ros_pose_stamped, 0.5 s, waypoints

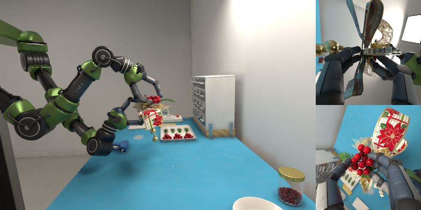R 762 -130 273, 47 -5 -88, -73 -59 -36, 40, tips 0 -47 145, 12 8 146, -12 12 148. L 739 -113 242, 93 17 32, -34 12 93, 35, tips 0 26 145, 12 -25 146, -12 -26 147. Camera 808 -790 364, -3 99 -17, 100 2 -6
right_pose: {position: {x: 0.7624, y: -0.1301, z: 0.2727}, orientation: {x: -0.861, y: 0.445, z: -0.229, w: 0.090}}
right_gripper: {position: 0.0401}
right_thumb: {thumb_x: 0.0000, thumb_y: -0.0474, thumb_z: 0.1451}
right_index: {index_x: 0.0115, index_y: 0.0080, index_z: 0.1456}
right_middle: {middle_x: -0.0115, middle_y: 0.0116, middle_z: 0.1478}
left_pose: {position: {x: 0.7386, y: -0.1131, z: 0.2425}, orientation: {x: 0.331, y: 0.480, z: 0.575, w: 0.574}}
left_gripper: {position: 0.0347}
left_thumb: {thumb_x: 0.0000, thumb_y: 0.0263, thumb_z: 0.1449}
left_index: {index_x: 0.0115, index_y: -0.0255, index_z: 0.1463}
left_middle: {middle_x: -0.0115, middle_y: -0.0256, middle_z: 0.1465}

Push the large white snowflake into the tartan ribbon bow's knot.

right_pose: {position: {x: 0.7621, y: -0.1301, z: 0.2729}, orientation: {x: -0.861, y: 0.445, z: -0.229, w: 0.090}}
right_gripper: {position: 0.0247}
right_thumb: {thumb_x: 0.0000, thumb_y: -0.0368, thumb_z: 0.1448}
right_index: {index_x: 0.0115, index_y: 0.0031, index_z: 0.1440}
right_middle: {middle_x: -0.0115, middle_y: 0.0025, middle_z: 0.1447}
left_pose: {position: {x: 0.7389, y: -0.1129, z: 0.2426}, orientation: {x: 0.331, y: 0.480, z: 0.575, w: 0.574}}
left_gripper: {position: 0.0281}
left_thumb: {thumb_x: 0.0000, thumb_y: 0.0223, thumb_z: 0.1450}
left_index: {index_x: 0.0115, index_y: -0.0215, index_z: 0.1463}
left_middle: {middle_x: -0.0115, middle_y: -0.0209, middle_z: 0.1463}
